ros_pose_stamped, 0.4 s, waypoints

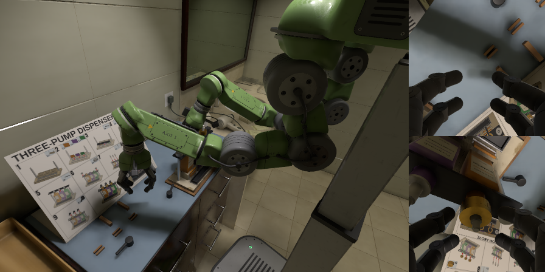R 428 194 202, 28 28 -92, -71 71 0, 49, tips 19 -32 147, 18 32 147, -18 30 146, -18 -30 146. L 393 418 132, 0 0 -100, 53 85 0, 33, tips 18 25 147, 18 -25 146, -18 -25 147, -18 25 146. Base. Camera -80 652 650, 56 -64 -52, -72 -69 8
right_pose: {position: {x: 0.4285, y: 0.1941, z: 0.2017}, orientation: {x: -0.375, y: 0.905, z: 0.077, w: 0.185}}
right_gripper: {position: 0.0486}
right_thumb: {thumb_x: 0.0185, thumb_y: -0.0325, thumb_z: 0.1470}
right_index: {index_x: 0.0184, index_y: 0.0321, index_z: 0.1467}
right_middle: {middle_x: -0.0184, middle_y: 0.0301, middle_z: 0.1464}
right_ring: {ring_x: -0.0184, ring_y: -0.0302, ring_z: 0.1465}
left_pose: {position: {x: 0.3932, y: 0.4176, z: 0.1323}, orientation: {x: -0.278, y: -0.961, z: 0.001, w: 0.000}}
left_gripper: {position: 0.0332}
left_thumb: {thumb_x: 0.0184, thumb_y: 0.0246, thumb_z: 0.1466}
left_index: {index_x: 0.0184, index_y: -0.0247, index_z: 0.1464}
left_middle: {middle_x: -0.0184, middle_y: -0.0247, middle_z: 0.1467}
left_ring: {ring_x: -0.0184, ring_y: 0.0251, ring_z: 0.1464}
base: {forward: 0.0000, left: 0.0000, turn_left: 0.000}

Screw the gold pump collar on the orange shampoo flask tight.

right_pose: {position: {x: 0.4288, y: 0.1941, z: 0.2368}, orientation: {x: -0.375, y: 0.905, z: 0.077, w: 0.185}}
right_gripper: {position: 0.0487}
right_thumb: {thumb_x: 0.0185, thumb_y: -0.0329, thumb_z: 0.1463}
right_index: {index_x: 0.0184, index_y: 0.0323, index_z: 0.1467}
right_middle: {middle_x: -0.0184, middle_y: 0.0320, middle_z: 0.1462}
right_ring: {ring_x: -0.0184, ring_y: -0.0320, ring_z: 0.1463}
left_pose: {position: {x: 0.3934, y: 0.4178, z: 0.1321}, orientation: {x: -0.278, y: -0.961, z: 0.001, w: 0.000}}
left_gripper: {position: 0.0337}
left_thumb: {thumb_x: 0.0184, thumb_y: 0.0250, thumb_z: 0.1465}
left_index: {index_x: 0.0184, index_y: -0.0246, index_z: 0.1467}
left_middle: {middle_x: -0.0184, middle_y: -0.0245, middle_z: 0.1466}
left_ring: {ring_x: -0.0184, ring_y: 0.0257, ring_z: 0.1464}
